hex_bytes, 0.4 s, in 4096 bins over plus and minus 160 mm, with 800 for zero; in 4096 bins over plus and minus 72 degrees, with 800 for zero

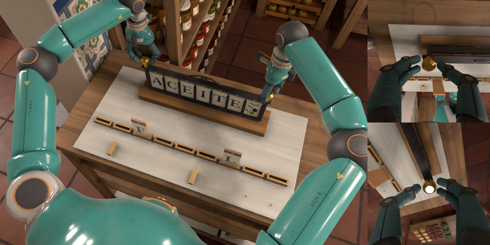R 246 741 530, 0 100 0, 62 0 79, 31, tips 0 -25 145, 12 24 147, -12 24 147. L -150 742 681, 0 100 0, 93 0 -38, 32, tips 0 25 145, 12 -24 147, -12 -24 147. Base. Camera 941, -2 86 50, 100 2 0

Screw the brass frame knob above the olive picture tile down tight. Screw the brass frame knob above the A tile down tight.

7F88007FF8048022D8C048008008008008008008008008007FF7FF8098018082D9BDE800800800800800800800800800800800800
